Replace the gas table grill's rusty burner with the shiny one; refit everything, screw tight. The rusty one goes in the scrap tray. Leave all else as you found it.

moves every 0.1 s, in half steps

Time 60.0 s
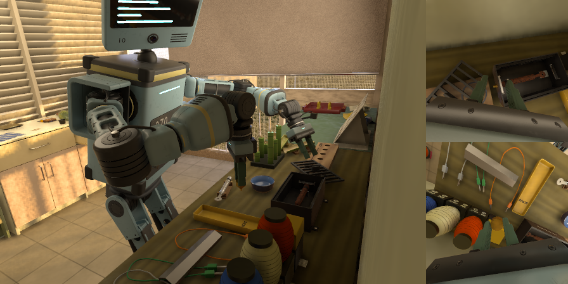C519 R509589425500600501486499599026e447549381 L591612513530583453415500447040e531553601

R426474439 L476502467507536505500
R432476443498498501500 L477502469509538504500
R441480451 L478502471508538503500
R457486464 L478502471508536503500
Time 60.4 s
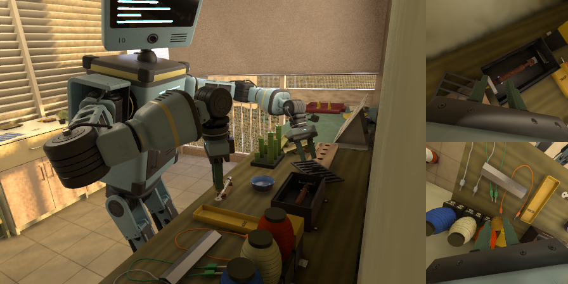C519 R494584412500600500485500599026e429545375 L586612505514587452404500473040e533553594

R473490478 L478504471510536502500
R488494490 L477502469510536502500
R496498497 L478500471509536500500
R500500500 L478500471509536500500
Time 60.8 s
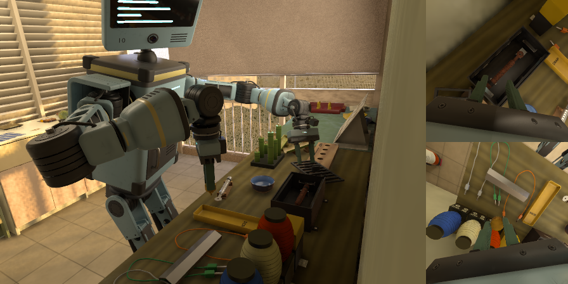C519 R491583409500600500485500599026e424544375 L581613499500590457400500500040e535553584

L480500470509536500500
L480502470508536498500
L481504472510536497500
L479508472510536497500
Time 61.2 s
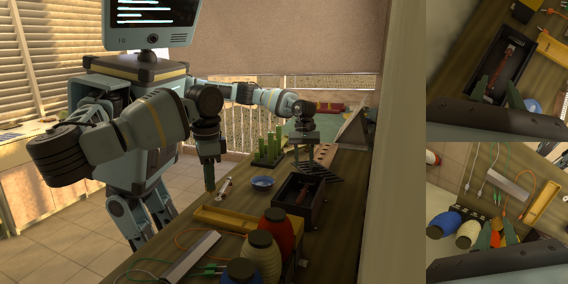C519 R491583409499600500485500599026e424544375 L576613493490593464404500527040e535553573

L479514472508536498500
L484530477507532496500
L487542480505526497500
L492544488504514498500
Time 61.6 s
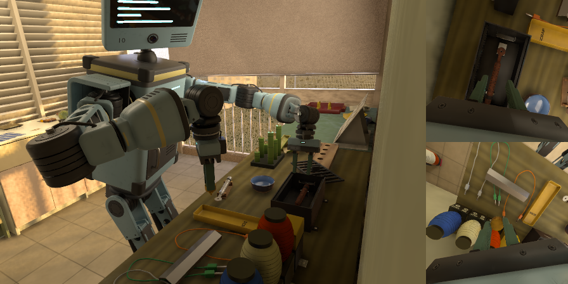C519 R491583409499600500485500599026e424544375 L573618488485595472412500548040e533555562

L498536496502504499500
L501520502
hold
hold
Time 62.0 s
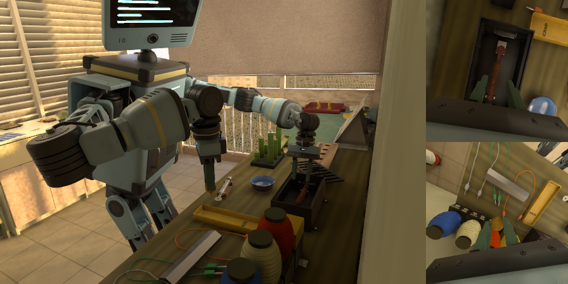C519 R491583410500600500485500599026e424544375 L572624487484595473414500551040e532557560

hold
L500512500
L502526499
L502544499
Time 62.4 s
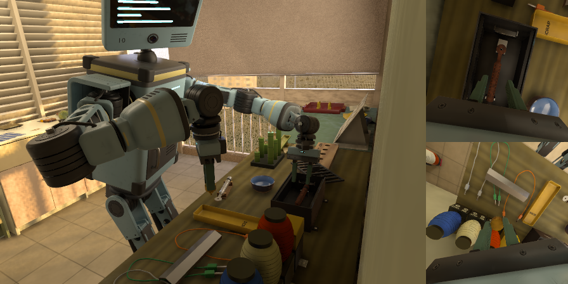C519 R491583410500600500485500599026e424544375 L572627487484595473414500551040e531558559

L504552498
L503552501
L502544499
L500536500
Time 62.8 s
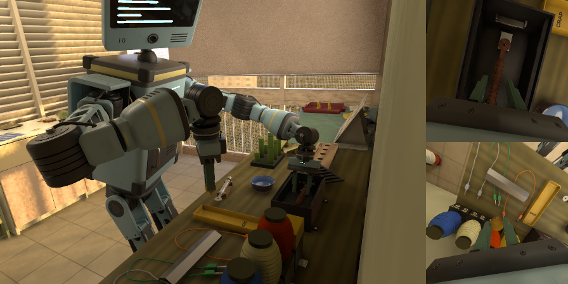C519 R491583409499600500485500599026e424544375 L573637487484595473414500551040e528564553

L500530500
L501526502
L500522500
L500512500
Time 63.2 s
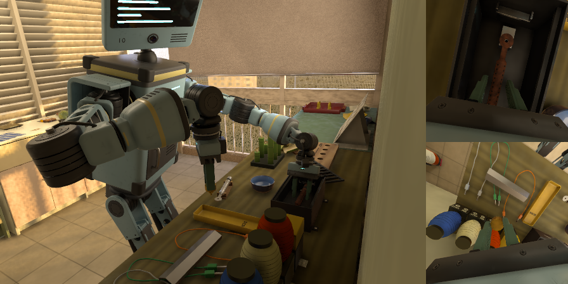C519 R491583409500600500485500599026e424544375 L573643487484595473414500551040e526567549

hold
hold
hold
L500500500500500500460
hold
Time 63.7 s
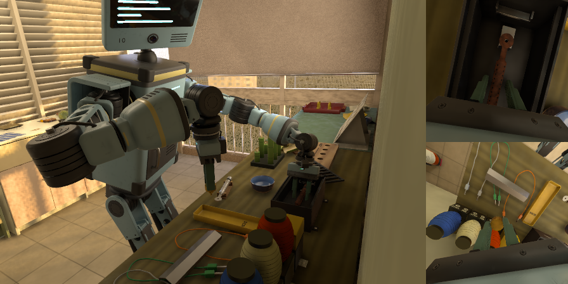C519 R491583410500600500485500599026e424544375 L573644487484595473414500551030e526567549

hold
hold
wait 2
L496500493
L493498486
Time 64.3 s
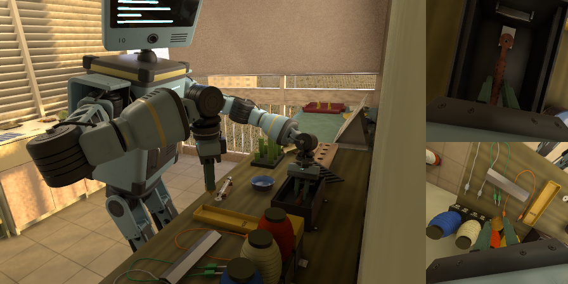C519 R491583410499600500485500599026e424544375 L573644486484595473414500551021e526567549

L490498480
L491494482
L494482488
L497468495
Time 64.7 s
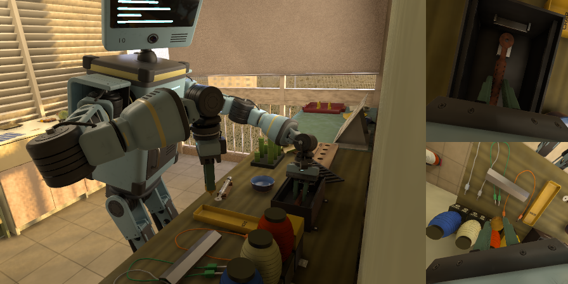C519 R491583409499600500485500599026e424544375 L571643483484595473414500551022e526566548

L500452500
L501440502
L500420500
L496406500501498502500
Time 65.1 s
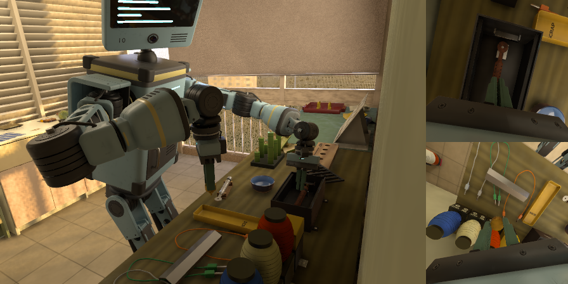C519 R491583410499600500485500599026e424544375 L571629483485595473414500551000e530560555

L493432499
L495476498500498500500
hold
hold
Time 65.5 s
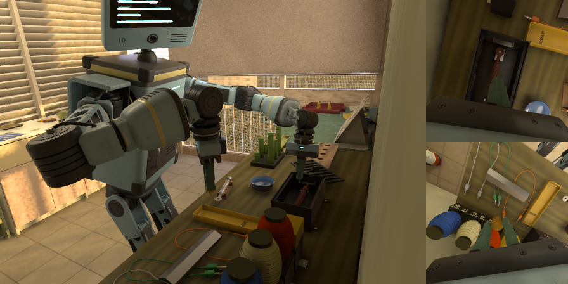C519 R491583410499600500485500599026e424544375 L570620483485595473413500550000e532555558

hold
R500500500 L500500500500500500539
hold
hold
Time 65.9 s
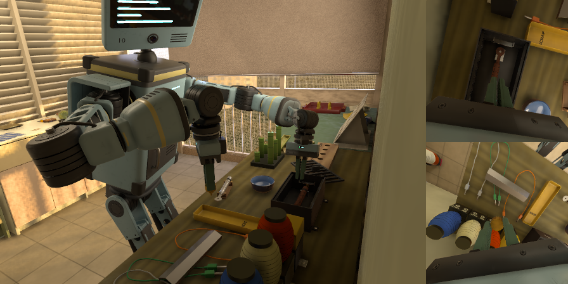C519 R491583409500600500485500599026e424544375 L570620483485595473413500550005e532555558

hold
hold
hold
L500508500
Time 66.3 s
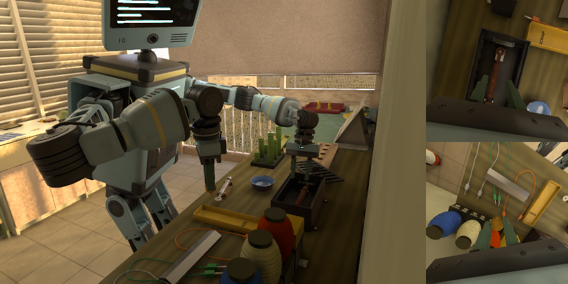C519 R491583409499600500485500599026e424544375 L570620483485595473413500550039e532555558

L500522500
L502540499
L503558501
L503566501
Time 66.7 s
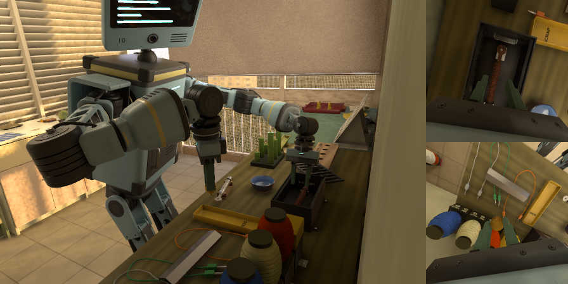C519 R491583409499600500485500599026e424544375 L570628483485595473413500550039e530559555

L503562501
L504550498
L502540499
L500532500
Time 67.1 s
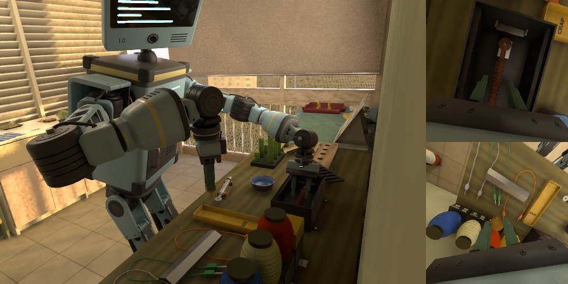C519 R491583409499600500485500599026e424544375 L571640482485595473413500550039e526565549

L500528500
L500520500
hold
hold
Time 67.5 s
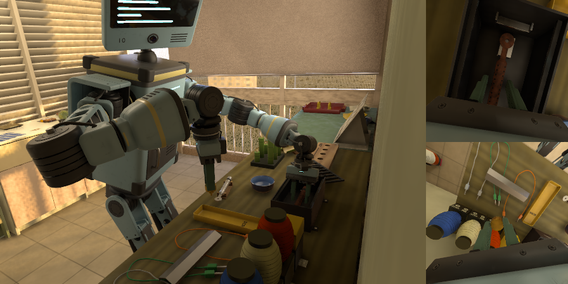C519 R491583409500600500485500599026e424544375 L571644482485595473413500550039e525567546

hold
L500500500500502500461
hold
L500500500
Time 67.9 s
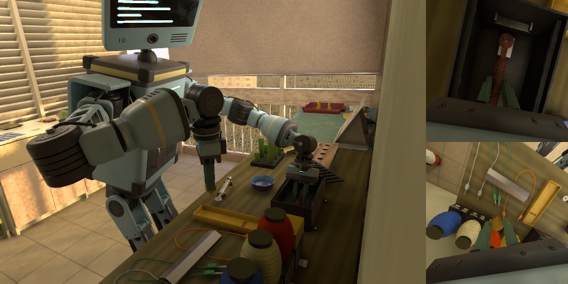C519 R491583409499600500485500599026e424544375 L571644482485595473414500551022e524567546

hold
hold
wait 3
L500488500
L500474500
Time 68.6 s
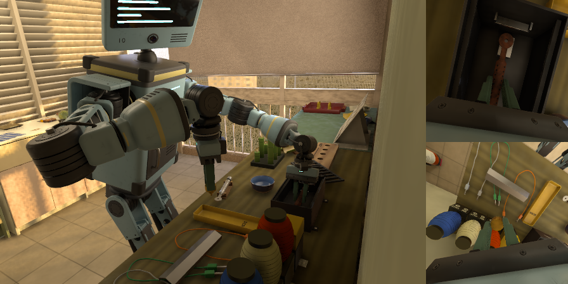C519 R491583409499600500485500599026e424544375 L571643482485595473414500550021e525567547

L502458499
L500444500
L500424500
L497408499501498502500
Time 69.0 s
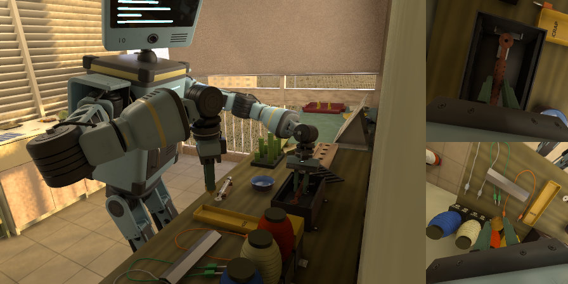C519 R491583409500600500485500599026e424544375 L571631483485595473414500550021e529561554

L489400497499492503500
L478406493500486500500
L461432491500476500500
L448462486500466500500
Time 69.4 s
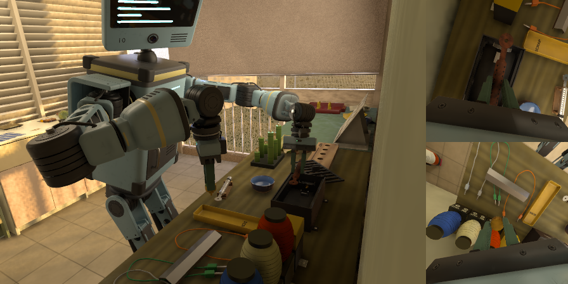C519 R491583409500600500485500599026e424544375 L566612481488595472408500540021e534551563

L445486485500462500500
L445494485498462501500
L445498485498462501500
L445500485501462502500
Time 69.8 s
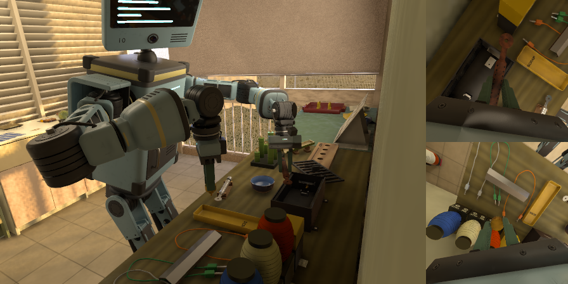C519 R491583409499600500485500599026e424544375 L554610478496595469401500513021e535550569

L445500485501464502500
L445500485500464500500
L443500486500462500500
L443500486500462500500
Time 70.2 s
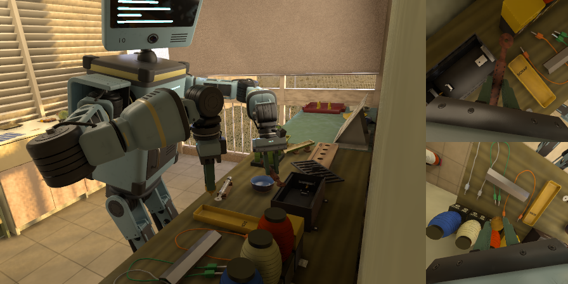C519 R491583409499600500485500599026e424544375 L543610475504595469401500489021e535548569

L443500486500462500500
L443498486501462502500
L446500487501462502500
L444500488500462500500
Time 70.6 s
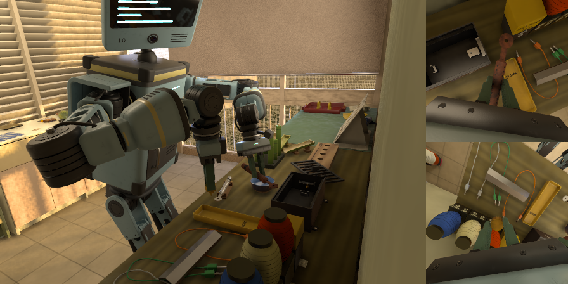C519 R491583409499600500485500599026e424544375 L529610472513595472409500458021e534548563

L443500489500462500500e492498462
L444500488500462500500e490498458
L444500488500462500500e488504455
L443504489500462500500e484510452
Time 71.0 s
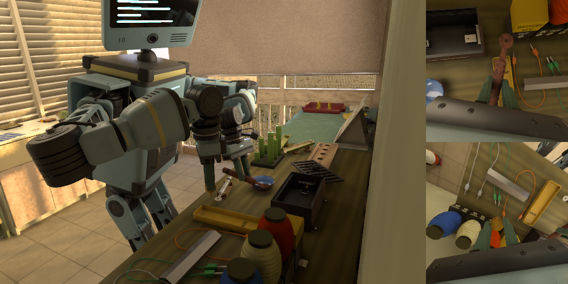C519 R491583409500600500485500599026e424544375 L519610470520595476423500436021e532549555

L443508489500462500500e482514451
L444520488500462500500e479520450
L452552491501468502500
L465578493500476500500
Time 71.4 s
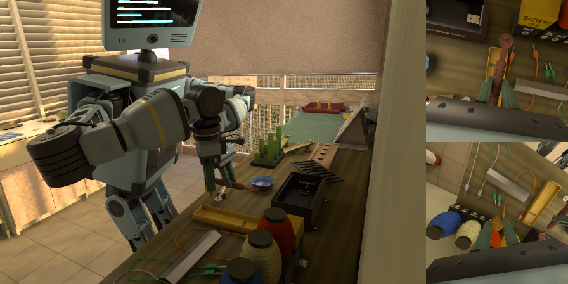C519 R491583409499600500485500599026e425544375 L505616467526595484446500416021e528554544

L480588497500488500500
L493582499
L500562500
L501540502
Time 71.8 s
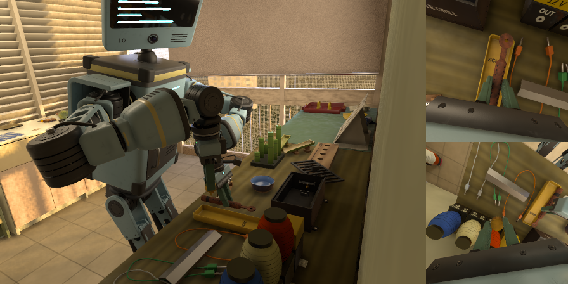C519 R491583409500600500485500599026e424544375 L503633467527595485450500413021e524564542

L500518500
hold
hold
hold
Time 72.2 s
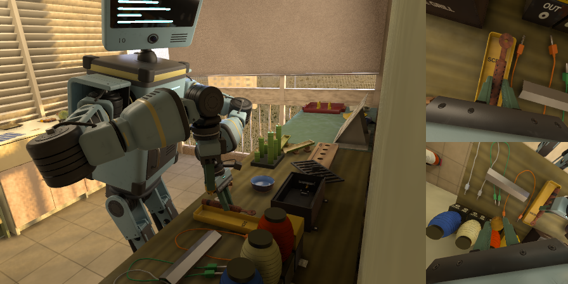C519 R491583409500600500485500599026e424544375 L503636467527595485450500413021e523566542

L498512505
L497528508
L497540511
L495542512
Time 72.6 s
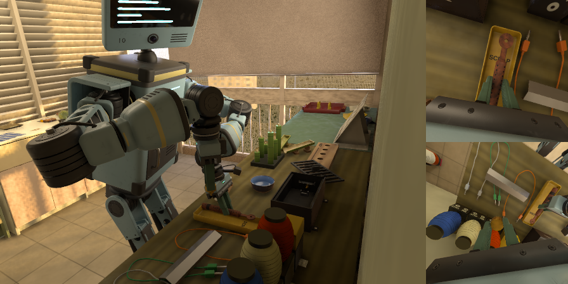C519 R491583409499600500485500599026e424544375 L502642469527595485450500413021e522568543

L497536508
L499528503
L500514500e497502499
Le501496497
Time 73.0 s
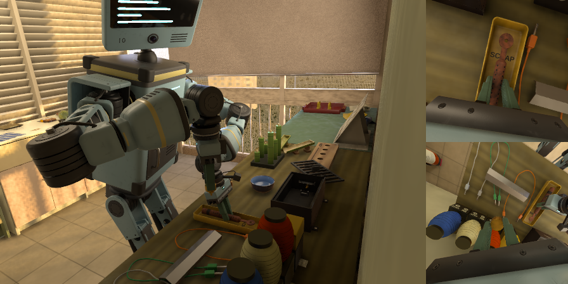C519 R491583409500600500485500599026e424544375 L502647469527595485450500413021e521572543

L500500500
hold
hold
L500502500
L500508500
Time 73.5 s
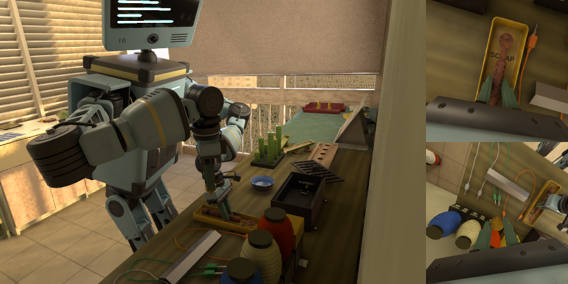C519 R491583409500600500485500599026e424544375 L502648469527595485450500413021e521571543

L500510500
L500510500
L500510500
L498510501
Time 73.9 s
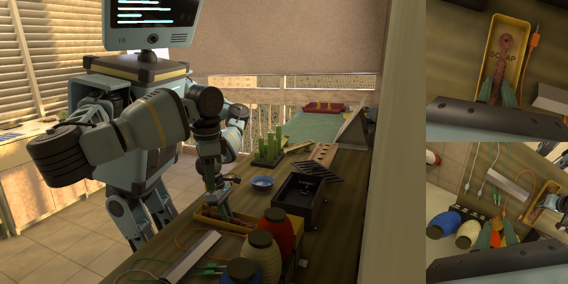C519 R491583409500600500485500599026e424544375 L502650469526595485450500413021e521573543

L500498500
hold
hold
hold
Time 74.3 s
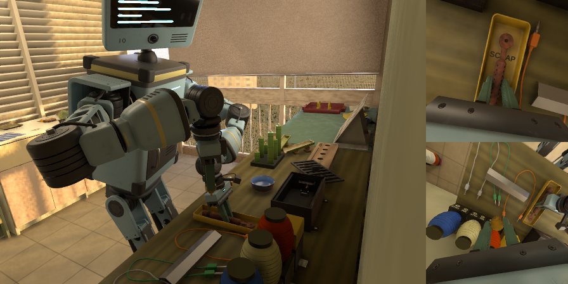C519 R491583409499600500485500599026e424544375 L502650469526595485450500413021e521573543

hold
L498500501
L498500501499500498511
hold
L500500500
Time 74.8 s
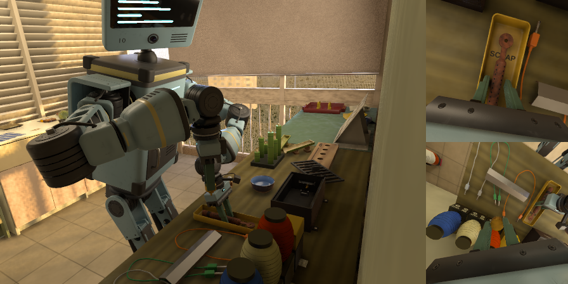C519 R491583409500600500485500599026e424544375 L502650469527595484450500413032e521573543

hold
L500496500
L500482500
L500464500
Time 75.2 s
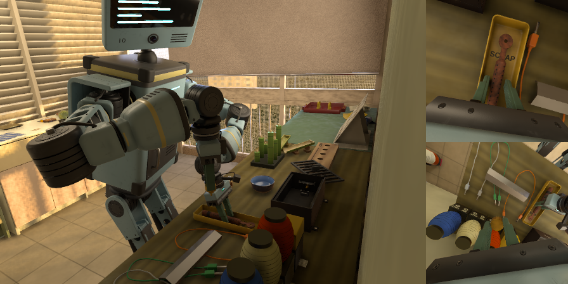C519 R491583409499600500485500599026e424544375 L502649469527595484450500413032e521572543

L500442500
L500420500
L500406500
L499400503501504502500e522442504
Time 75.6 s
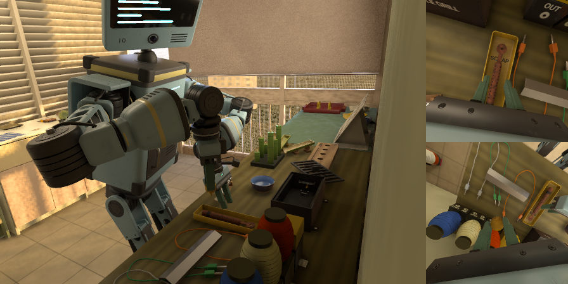C519 R491583409500600500485500599026e424544375 L502632469527595484450500413032e525564544

L500402513501512502500e524440517
L499418525500520500507e524448530
L500446538500528500500
L500474545500534500500
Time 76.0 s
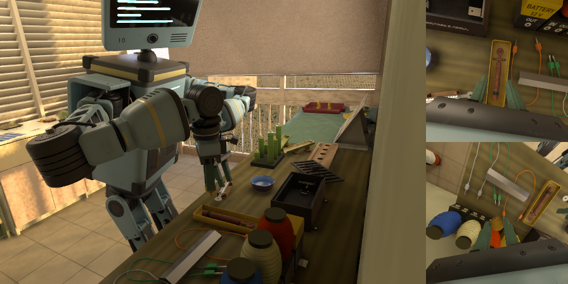C519 R491583409500600500485500599026e424544375 L502614475524595481438500421039e530553550

L501490546500538500500
L500498547500538500500
L500500547500536500500
L500500547500536500500
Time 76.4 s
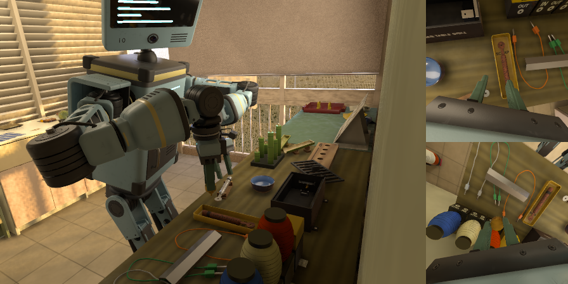C519 R491583409499600500485500599026e424544375 L502613484519595475421500439039e534550563

L500500547502538499500
L500502547503536501500e508482559
L500500547501536502500e505480563
L501500549500536500500e503484563
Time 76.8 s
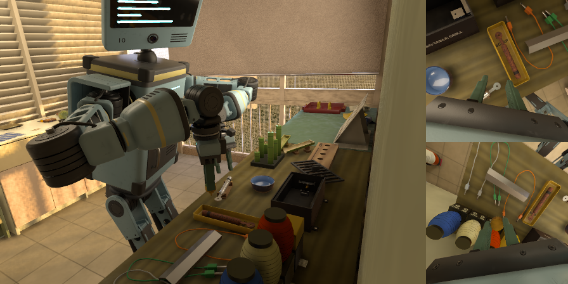C519 R491583409500600500485500599026e424544375 L502613496510595470406500467039e536547577

L499500550500536500500e499484564
L499502550500538500500
L501500549500538500500
L499504550503536501500
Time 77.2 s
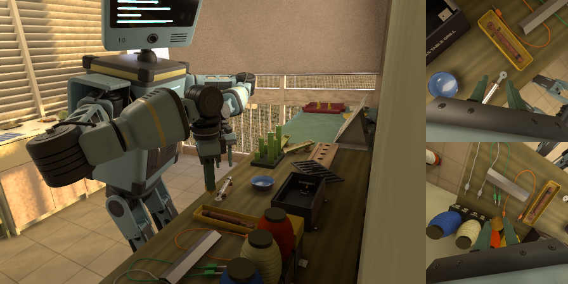C519 R491583409500600500485500599026e424544375 L501613507501595468400500495039e535544591

L499506550502536499500
L501516549500538500500
L500536547500536500500e487502549
L500556543500532500500
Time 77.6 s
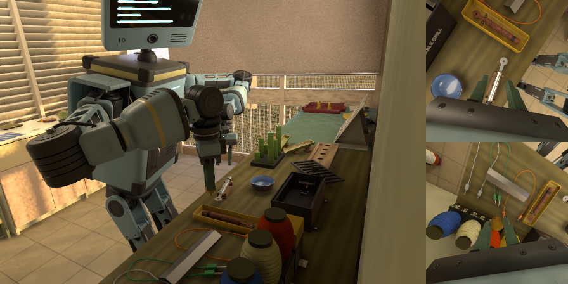C519 R491583409500600500485500599026e424544375 L501617517493595469402500522039e532543603

L500572527502520499500
L501574511
L499556503500502500500
L500534500
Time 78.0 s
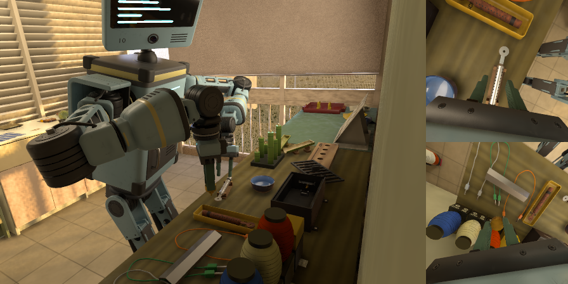C519 R491583409499600500485500599026e424544375 L501631521490595470405500531039e531551605

L500516500
hold
hold
L499512503
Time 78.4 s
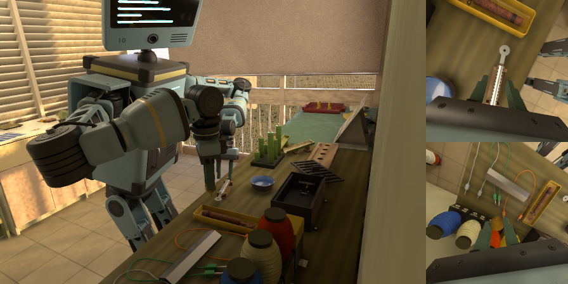C519 R491583409500600500485500599026e424544375 L501633521490595470405500531039e530552605

L496524506e500508496
L496534509503500501500e500514496
L496536506e496520497
L496534505e496522497
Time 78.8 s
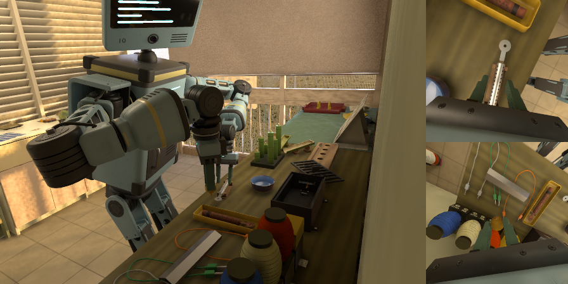C519 R491583409500600500485500599026e424544375 L500640522490595471405499531039e530555604

L497530504e496518497
L499526503
L502520499
L500514500
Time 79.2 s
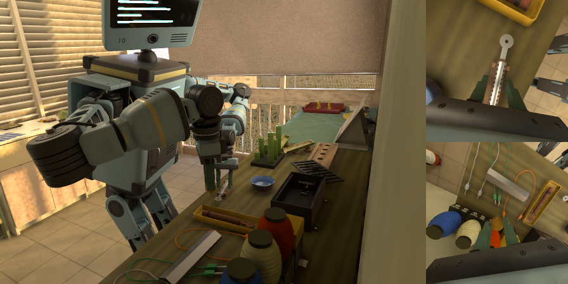C519 R491583409500600500485500599026e424544375 L500645523490595471405499531039e529559604

hold
hold
hold
L500500500500500500461
hold
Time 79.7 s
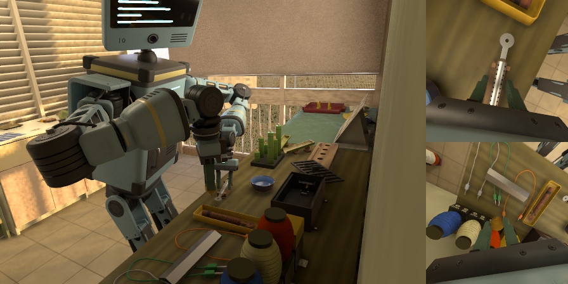C519 R491583409500600500485500599026e424544375 L500646523490595471405499531034e529559604

hold
hold
hold
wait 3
L500488500
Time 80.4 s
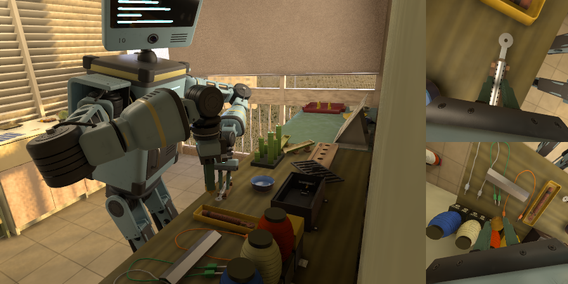C519 R491583409499600500485500599026e424544375 L500646523490595471405499531021e529559604

L500474500
L499462498
L499450498
L500430500e506454508
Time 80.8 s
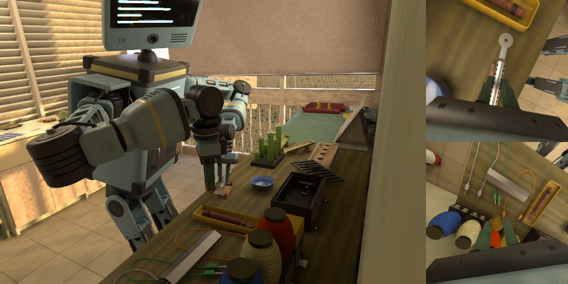C519 R491583409499600500485500599026e424544375 L500637523490595471405499531021e530555605

L500414500e507442510
L501404497e505436509
L508402494e502436508
L531416482500504500500e502442499
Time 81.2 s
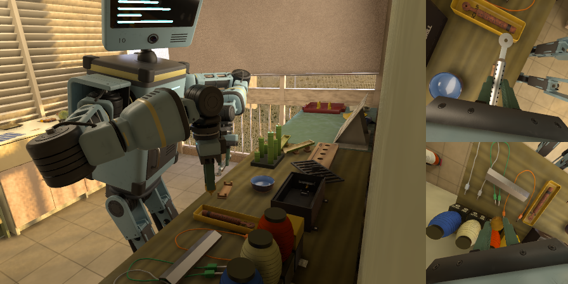C519 R491583409500600500485500599026e424544375 L501618522490595471405500531021e531542607

L556440469500506500500e505454488
L576466456500506500500e508472476
L587488451500508500500e511490465
L589498450500508500500e513500460
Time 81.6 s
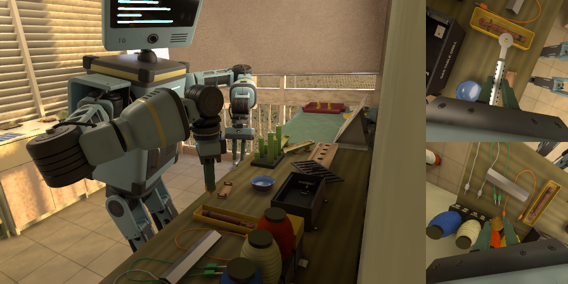C519 R491583409500600500485500599026e424544375 L516610514489595472407499536021e532535602

L587500451500508500500e513506455
L587496451499508498500e511506452
L589498450499508498500e509510448
L590500452500506500500e509514444
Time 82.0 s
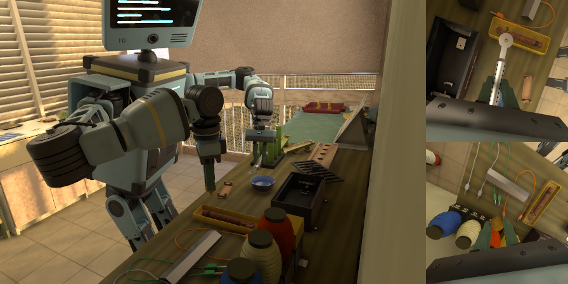C519 R491583409500600500485500599026e424544375 L538610501486595473409499542021e535537592

L589500450500506500500e506514438
L587500451499508498500e506516432
L588498453499508498500
L584506454500506500500
